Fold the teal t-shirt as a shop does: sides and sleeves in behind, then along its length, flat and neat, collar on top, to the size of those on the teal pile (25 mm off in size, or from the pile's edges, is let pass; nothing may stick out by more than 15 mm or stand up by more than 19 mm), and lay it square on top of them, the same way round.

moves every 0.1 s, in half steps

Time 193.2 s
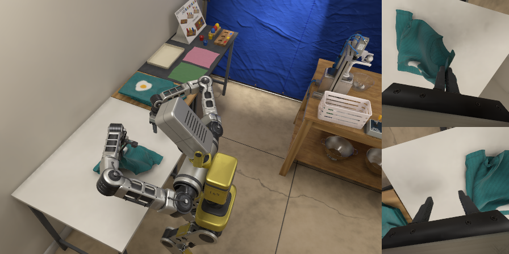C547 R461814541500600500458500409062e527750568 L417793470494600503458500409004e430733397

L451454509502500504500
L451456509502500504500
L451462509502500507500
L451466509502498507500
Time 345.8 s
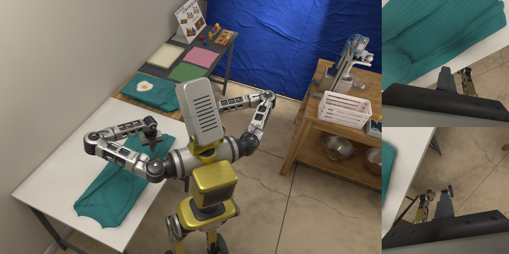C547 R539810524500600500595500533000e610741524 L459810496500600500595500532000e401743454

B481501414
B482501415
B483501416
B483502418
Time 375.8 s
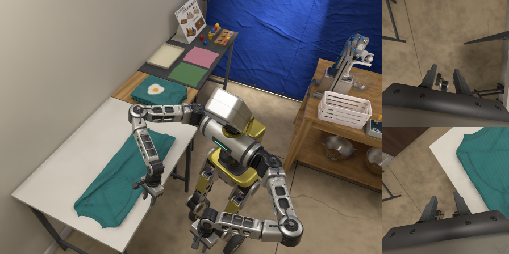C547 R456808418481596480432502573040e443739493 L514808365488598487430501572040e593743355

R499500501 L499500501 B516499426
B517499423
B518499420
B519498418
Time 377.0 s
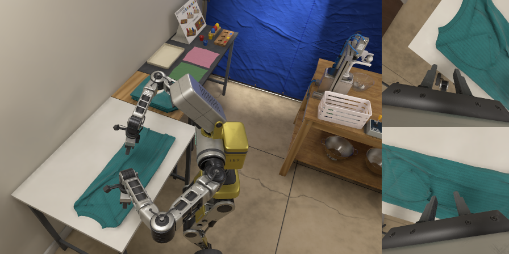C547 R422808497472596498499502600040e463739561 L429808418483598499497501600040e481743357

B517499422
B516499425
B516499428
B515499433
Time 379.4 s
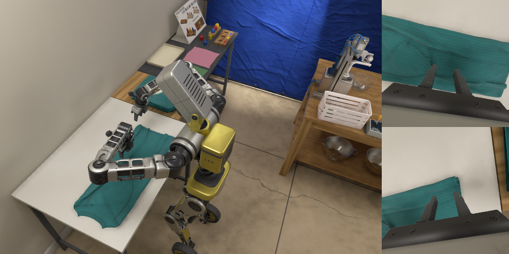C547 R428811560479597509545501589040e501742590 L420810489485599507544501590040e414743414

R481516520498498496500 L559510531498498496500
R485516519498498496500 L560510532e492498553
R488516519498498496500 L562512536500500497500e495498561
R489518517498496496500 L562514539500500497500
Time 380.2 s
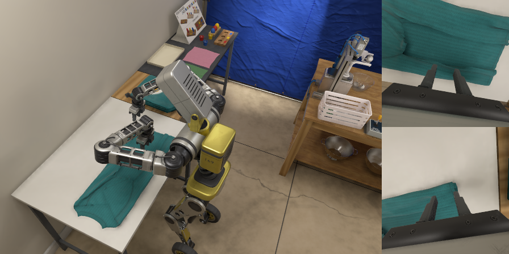C547 R425820566485599507542500591040e498747589 L446816506490599505542500591040e413746442

R503526506498500496500 L554518553498500496500
R503526506498500496500 L551518556
R504526504498500496500 L551520559500500497500
R504524504 L551520559500500497500e529516574
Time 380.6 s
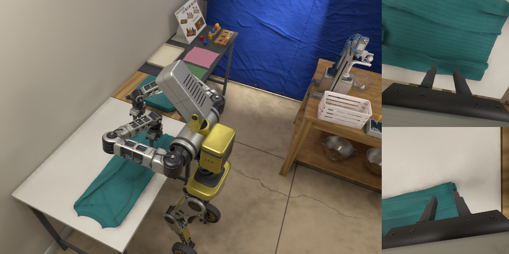C547 R425825567488599505542500591040e497750589 L457820518492600503542500591040e418750458

R504526504500500497500 L549522559500500497500e533514567
R504526504498500496500 L547524558500500497500
R503524503 L544526555
R501522501499500499500 L541526552500500497500
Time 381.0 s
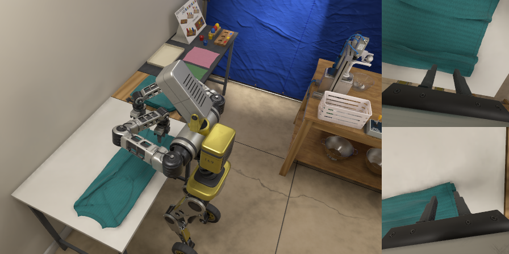C547 R426830568490599505542500591040e496753588 L467825530493600503542500591040e425754472

R501522501 L537526548
R501520501 L534526546
R501520501 L530526541501500499500
R501518501 L525526537500500497500
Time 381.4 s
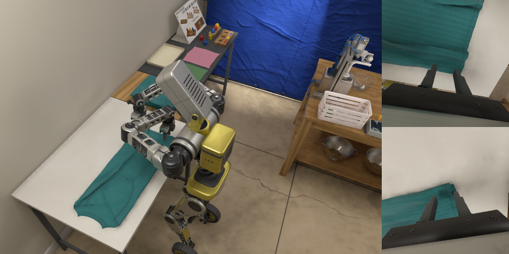C547 R426835568490599504542500591040e496755588 L474831540495600502542500591040e433758482

R499516501 L519528532
R499514501 L515532528
R500514500 L511532524
R501512501 L508528521
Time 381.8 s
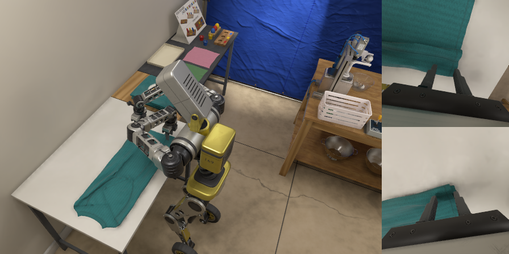C547 R426838569490599504542500591040e496757587 L477837545496600502542500591040e439763486

R500508500 L505518513
hold
R500500500
hold
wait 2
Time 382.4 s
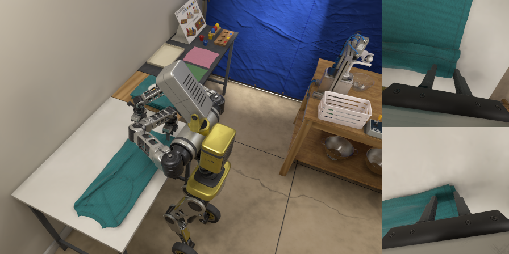C547 R426839569490599504542500591040e496757587 L477839546495600502542500591040e441764487

hold
R500498503
hold
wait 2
R499506499 L500506500
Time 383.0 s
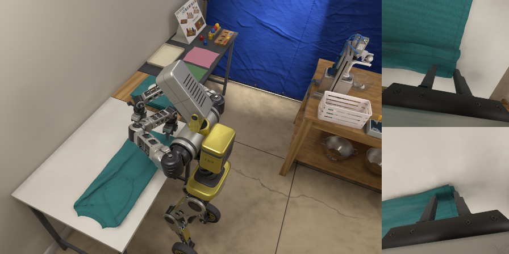C547 R426838569490599504542500591040e496757587 L477839546495600502542500591040e441764487

R500512497 L500512500
R500518497 L503518500
R500520497 L504520498
R501522499 L503522497
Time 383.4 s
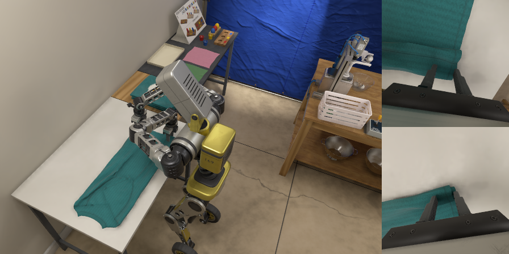C547 R426842569490599504542500591040e495759587 L478842546495600502542500591040e442766488

R503522497 L501522499
R500518497 L501520499
R500514497 L501514499
L501508499
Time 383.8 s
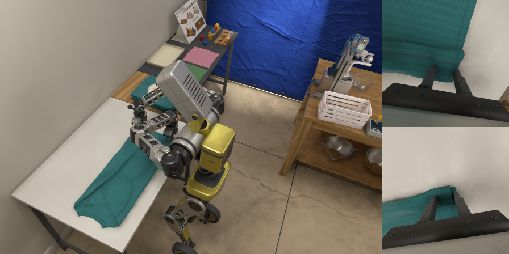C547 R426845568490599504542500591040e494761586 L478845546495600502542500591040e442768488

R500506500500500500492 L501508499500500500492
R499506499 L500508497
R498504496500500497495 L498508493500500500490
R498504493 L497508492
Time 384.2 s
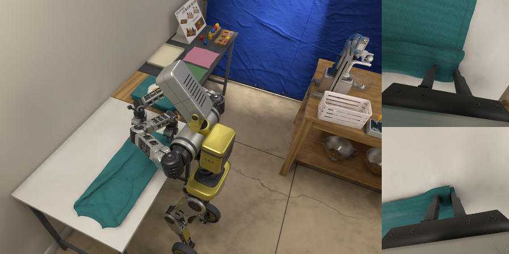C547 R426845567490599504542500591028e494761585 L478845546495600503542499591040e442768487

R498504493500500500493 L495508490
R498504493 L495508490
R497506494500500500493 L495508490497500500490
R498506493 L495508490497500500490
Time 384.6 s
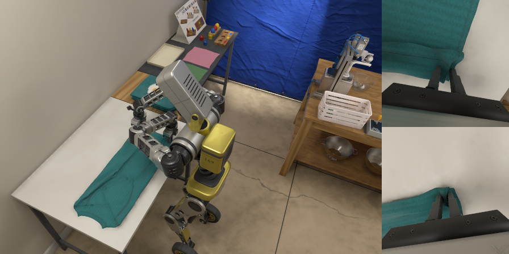C547 R425845566490599504542500591015e493761585 L478845544495600503542499591022e441768486

R498504493499500499497 L494508492499500501490
R498504493 L494508492
R497506494500500500494 L496508493500500500493
R497506494500500500494 L496508493499500499493
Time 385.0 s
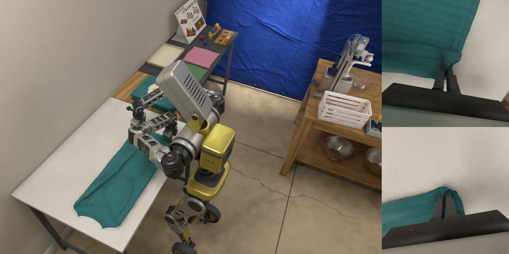C547 R425845565490599504542500591004e493761584 L477845543495600503542499591007e440768486

R498506496 L496508493
L496508493
R500504497
L498508496499500501500
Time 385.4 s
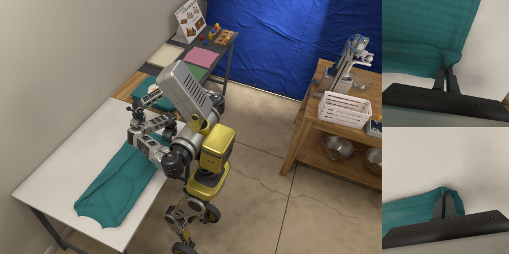C547 R425845564490599504542500591004e492761584 L477845543496600503542499591007e439768485

hold
hold
R500498500 L497500497
R500488500 L497492497
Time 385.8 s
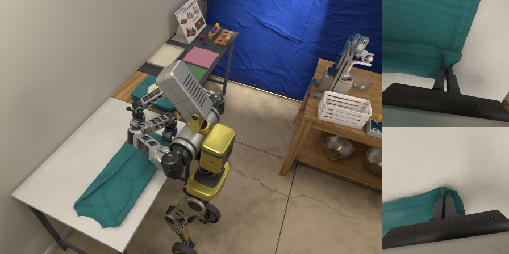C547 R425845564490599504542500591004e492761584 L477845542495600503542500591006e439767485

R501480501 L499482499
R501472501e503480506 L501474499
R500470500e502476504 L501470501
R500472500 L501472501
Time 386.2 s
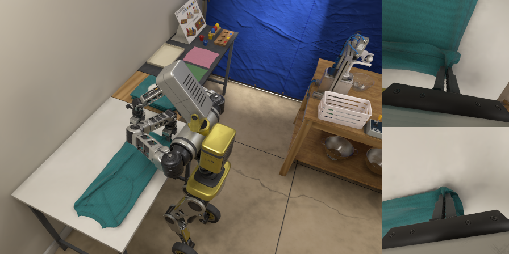C547 R425840564490599504542500591004e493758585 L476840542495600502542500591006e438765485

R501476501 L501476501
R500480503 L500480500
R500488500 L500488500
R500496500
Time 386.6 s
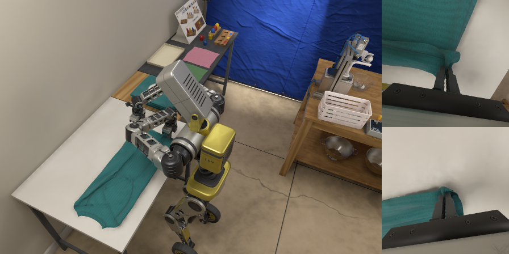C547 R425836565490599504542500591004e494755586 L477836542495600502542500591006e438762485

hold
hold
hold
R500506500499500499500 L500506500
R500514500494500497500 L500514500
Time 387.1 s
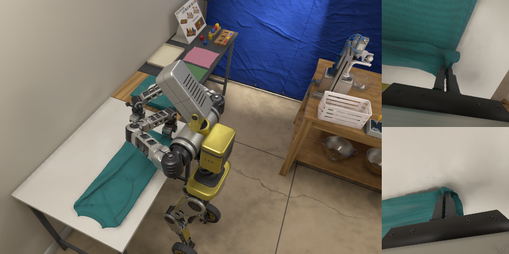C547 R425836565491600503542501591004e493756586 L477837542495600502542500591006e438763485

R500520497493500496500 L500520500
R500522497490500496500 L500522500
R500524497490500496500 L500522500
R501522499490500496500 L500522500
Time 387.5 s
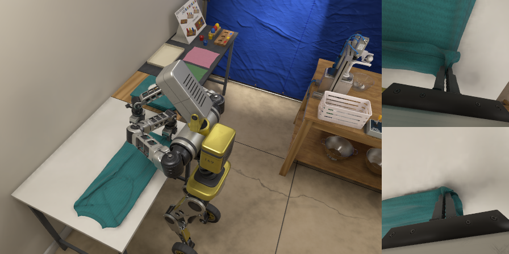C547 R425841564494600496542506591004e493759585 L477841542495600502542500591006e439765485

R501520499493498496500 L500518500
R500516500493500496512 L500514500
R502510504 L499508499
R505502510499500499524
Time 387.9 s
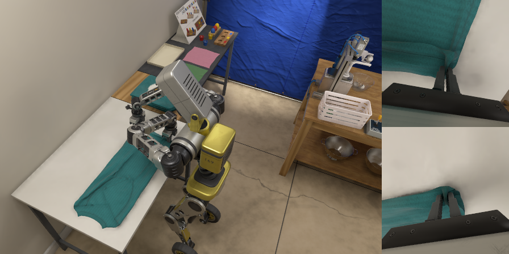C547 R425844565496600492542509590028e492762584 L476844542495600502542500591006e439767485

R508496515
R508494515500500500516
R508494515
R508496515
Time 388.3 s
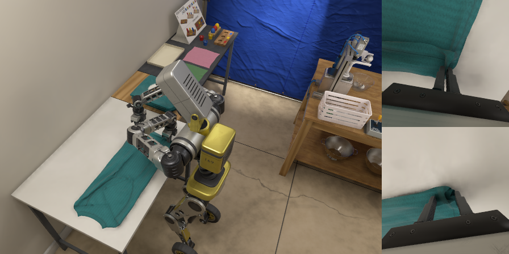C547 R427843568497600492542509590046e494762586 L476844542495600502542500591006e439767485

R503498511
hold
R500500500
hold
R501500499
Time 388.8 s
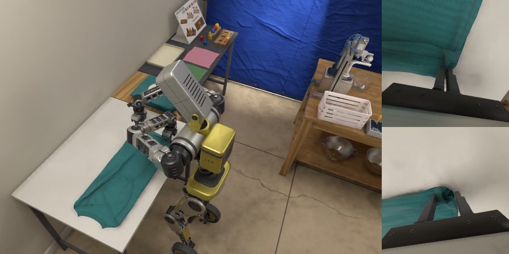C547 R427843569497600492542509590046e495761586 L476844542495600502542500591006e439767485

R500502494
R500504489500500500496
R500506489
R500508492
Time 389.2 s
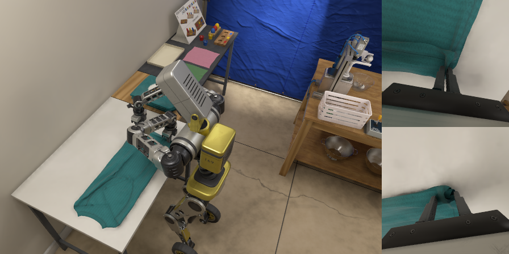C547 R427843567497600492542509590042e495762586 L476844542495600502542500591006e439767485

R500510494
R500510497
R500510500
R501510501
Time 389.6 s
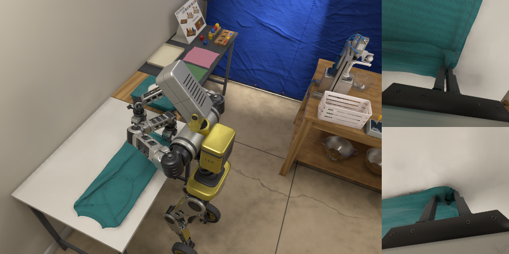C547 R427845566496600492542509590041e494763585 L476844542495600502542500591006e439767485

hold
R500506500500500500494 L500502500
R500506497
R498506496500500500492
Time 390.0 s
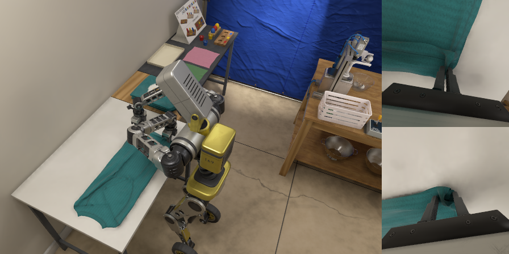C547 R427845566496600492542509590030e494763585 L476844542495600502542500591006e439767485

R500504494
R500504494500500500496
R498506493
R497504492500500500494
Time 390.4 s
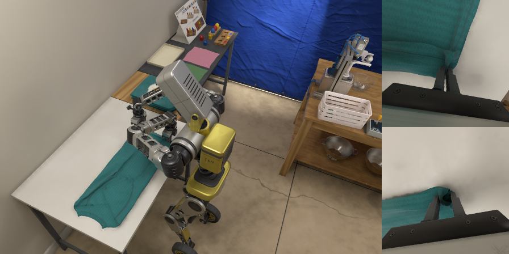C547 R427845565496600493542508590022e494763585 L476844542495600502542500591006e439767485

R498504493
R498504493500500500494
R498504493
R497504494500500500494
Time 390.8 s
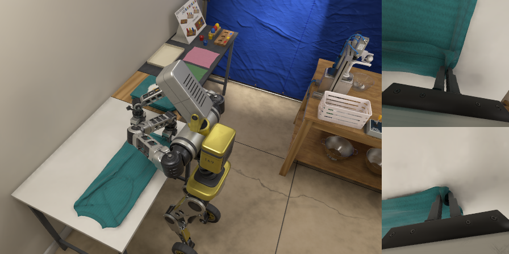C547 R426845564496600493542508590012e493763584 L476844542495600502542500591006e439767485

R497504494
R498504493499500499494
R498504493499498499494
R498506493
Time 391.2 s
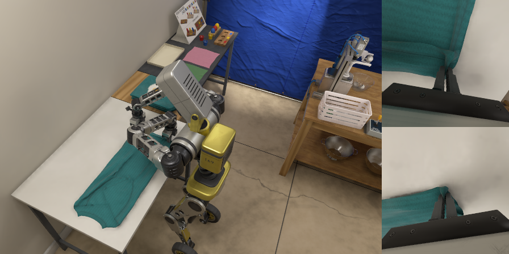C547 R426845563497600492541508591006e492763584 L476844542495600502542500591006e439767485

R498506496500500500500
hold
R501506499500500500490
hold
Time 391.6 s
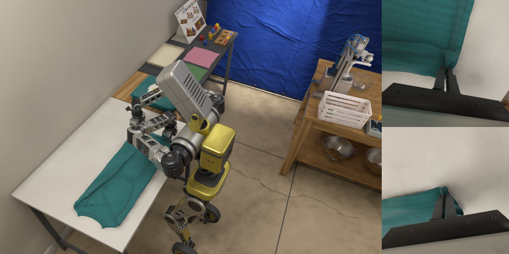C547 R425845563496600492542508591004e492763583 L476844542495600502542500591006e439767485

hold
R500498500501500501500 L501494501
R500488500504500501500 L501488501
R500480500507500501500 L500482500
R499472501509500503500 L500478500
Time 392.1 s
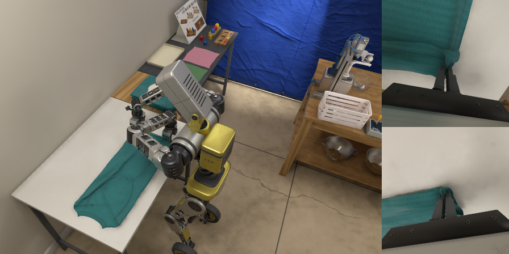C547 R425843563495600495541506591004e492761584 L477842542495600502542500591006e439766485

R500470503509500503500 L500476500
R500470503509500503500 L501478501
R499474501507502501500 L500482500
R499480501507502501500 L500484500
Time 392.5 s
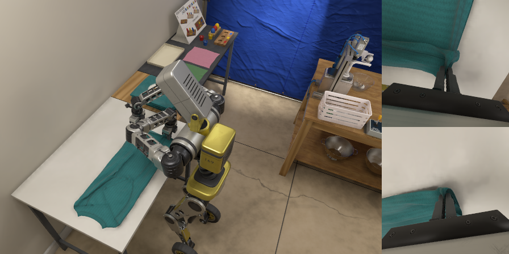C547 R425837563494600501542502591004e493757585 L477837542495600502542500591006e438763485

R499488501
hold
R500500500
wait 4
R500490500 L500490503
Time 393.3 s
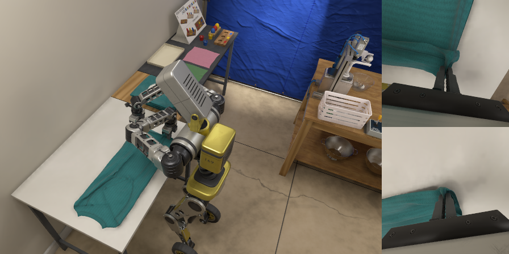C547 R425835563493600503542500591004e493756585 L477836542495600502542500591006e438763485

R501480501 L502478504
R502470504 L502470504
R503466506 L503466503
R503462506 L503462503
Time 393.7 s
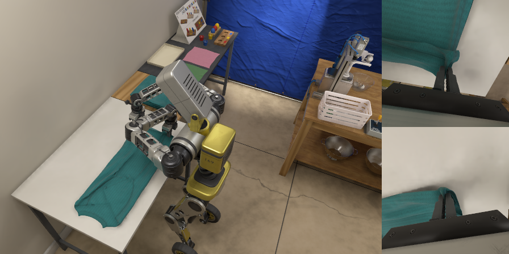C547 R426830564493600503542500591004e494753586 L477831543495600502542500591006e437760485

R502458507 L503458506
R502456507e507470504 L502454507
R504454507 L503454506
R504454507 L503454506
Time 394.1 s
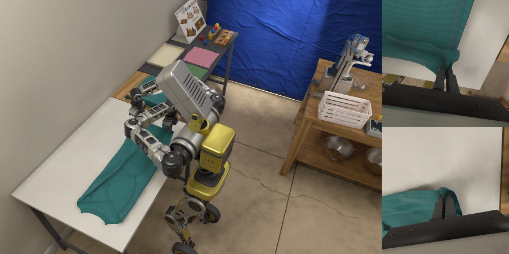C547 R426821565493600503542500591004e496747588 L477821544495600502542500591006e437755486

R503454508 L504454507
R502454507 L502454507
R503458506 L502456504
R503460506 L502460504
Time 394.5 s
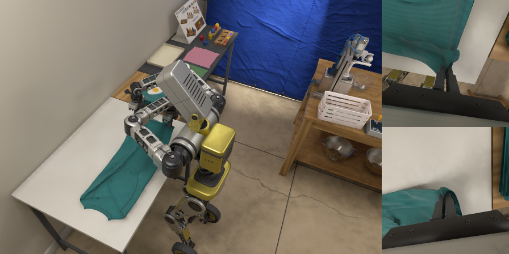C547 R427811567493600503542500591004e498743589 L478811545495600502542500591006e438750486

R503464506 L503466506
R502470504 L502470504
R500476503 L501476501
R500486503 L501484501
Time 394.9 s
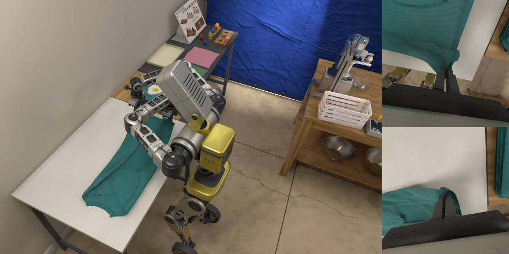C547 R427804567493600503542500591004e499740589 L478805546495600502542500591006e438747487

hold
hold
hold
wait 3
R500490500 L500490500
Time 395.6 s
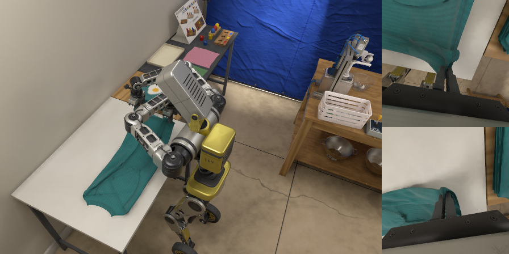C547 R427804568493600503542500591004e499740589 L478804546495600502542500591006e439746487

R501478501 L500478500
R501466501 L500466500
R501462501 L501460501
R500458503 L501456501
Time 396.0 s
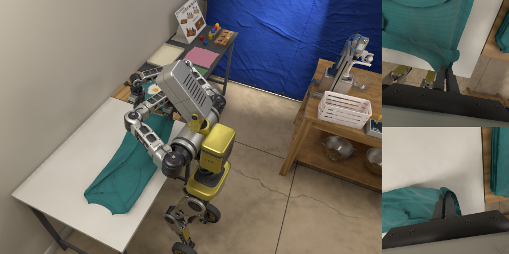C547 R428798568493600503542500591004e500738589 L478798546495600502542500591006e439743487

R502456504 L501454501
R502452504 L500452500
R502450504 L500450500
R500452503 L501450501500500500490
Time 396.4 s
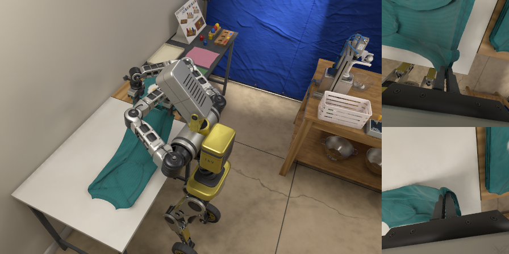C547 R428788569493600503542500591004e500734589 L479788546495600502542500591006e440738486

R501454501 L501452501
R501458501 L501454501
R500460503 L501460501e508468497
R500466503 L500466500e510462495
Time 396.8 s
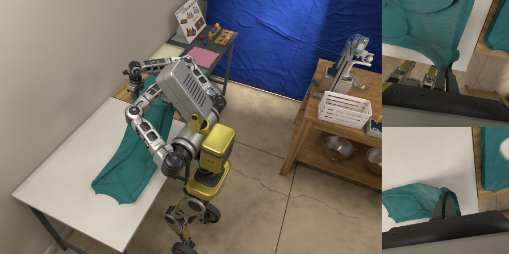C547 R428778569493600503542500591004e501730588 L479778547495600502542500591005e441732486

R501474501 L500472500e507472496
R501486501 L500484500e504486498
Le503494500
hold
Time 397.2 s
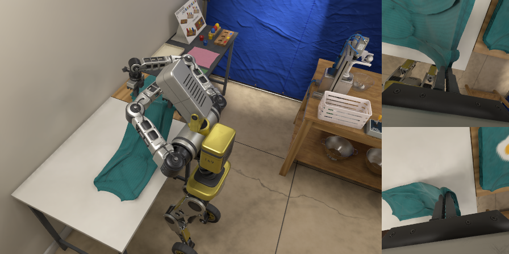C547 R428775569493600503542500591004e501728587 L479774547495600502542500591005e442728486

hold
hold
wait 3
R495500490 L495500490
R491502480e488492489 L489502479
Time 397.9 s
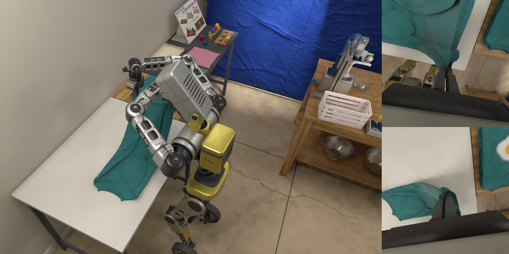C547 R428775569493600503542500591004e501728587 L478774546495600502542500591005e442728485

R486504471 L486504471
R485504467 L485504467
R485506464 L483504462
R482506461 L482506458
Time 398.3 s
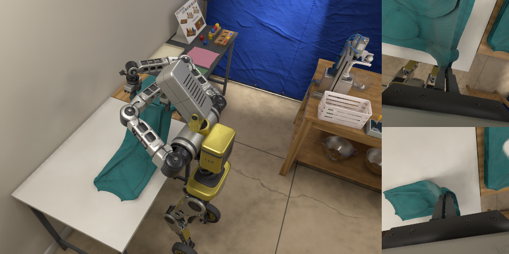C547 R425776562493600503542500591004e497727584 L475775539495600503542500591005e436728480

R480506457 L479506455
R480506454 L477506454
R480506454 L477506451
R479506455 L479506453
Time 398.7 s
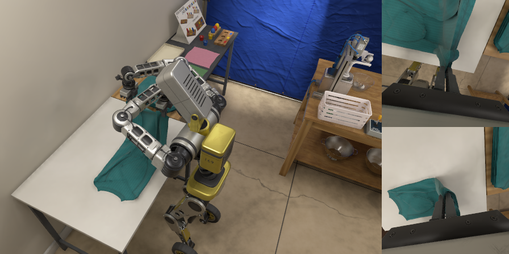C547 R421777553494600503542500591004e491728579 L471777529495600503542499591005e429729472

R479506455 L480506454
R480506457 L480506457
R483506462 L480504460
R485506467 L483504462
